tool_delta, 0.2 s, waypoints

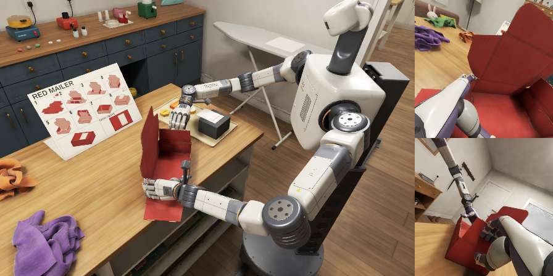R -73 770 970, -11 74 -67, -13 -67 -73, 35, tips 15 22 124, 21 72 125, 4 72 125, -12 73 122, -28 75 110. L -109 812 737, 0 52 85, 99 -11 6, 96, tips 18 37 106, 21 -130 107, 4 -131 108, -12 -131 104, -31 -125 83. Base. Camera 1683, 3 63 77, 100 -5 0

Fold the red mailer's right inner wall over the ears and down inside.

R500509527496507492501t500500500i500500500m500501500l500500500 L493500506501500503500t483493503i500502501m500500500r501500500l501500500 B500500500
